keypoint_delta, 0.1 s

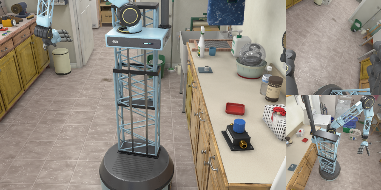R -609 625 1979, 0 52 86, 89 -39 24, 152, tips 0 -92 176, 30 90 178, 0 90 178, -30 90 178. Base. Camera 962, -1 47 88, 100 2 0

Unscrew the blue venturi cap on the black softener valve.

R500500500 B561500500
